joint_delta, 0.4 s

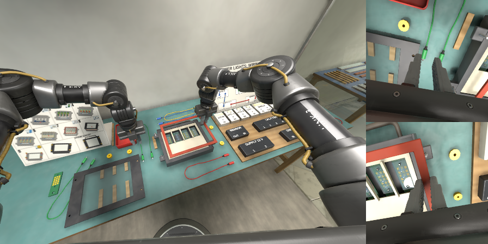R joints 95 5 -124 58 -63 21 -51, 643 -149 969, 0 -1 -100, 30 -95 1, 13. L joints 94 27 -111 101 -71 0 0, 514 208 975, 0 0 -100, 30 -95 0, 20. Torso joints 838. Base. Camera 129 -2 1533, 67 -3 -74, -5 -100 0

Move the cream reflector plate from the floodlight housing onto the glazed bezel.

R517604475523512511419487 L497478504484498503507500 B500500500
